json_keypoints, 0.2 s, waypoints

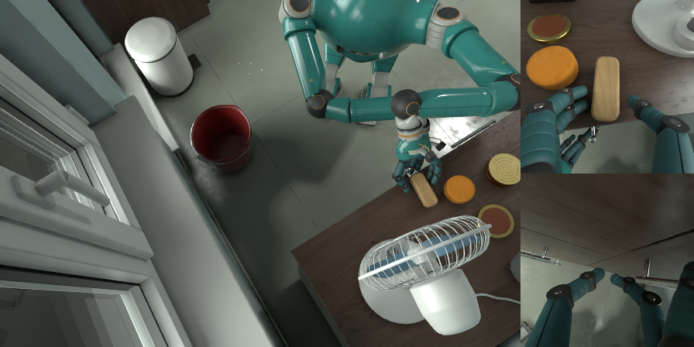R 534 251 626, 51 23 -83, 81 -44 38, 53, tips 0 -12 145, 12 103 129, -12 12 147. L 657 218 845, 54 39 -74, 59 -81 0, 56, tips 0 37 145, 12 -36 146, -12 -36 146. Camera 1042 -17 1913, -28 -17 -94, -24 96 -10
{"right": {"points": [471.9, 224.2, 725.2, 504.0, 267.3, 611.9, 563.0, 235.4, 639.8], "thumb": [0.0, -12.4, 145.4], "index": [11.5, 103.0, 128.8], "middle": [-11.5, 11.7, 146.8]}, "left": {"points": [591.9, 170.5, 934.2, 679.0, 187.0, 844.9, 634.5, 248.7, 845.3], "thumb": [0.0, 37.1, 145.4], "index": [11.5, -36.0, 146.5], "middle": [-11.5, -36.0, 146.5]}}

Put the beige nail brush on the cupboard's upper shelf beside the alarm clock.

{"right": {"points": [467.1, 216.1, 725.0, 497.0, 259.0, 610.6, 558.3, 226.2, 639.0], "thumb": [0.0, -12.5, 146.0], "index": [11.5, 108.0, 123.8], "middle": [-11.5, 11.4, 146.6]}, "left": {"points": [591.9, 170.4, 934.1, 674.8, 192.8, 844.8, 638.7, 242.8, 845.1], "thumb": [0.0, 26.1, 145.4], "index": [11.5, -25.0, 146.5], "middle": [-11.5, -25.0, 146.4]}}
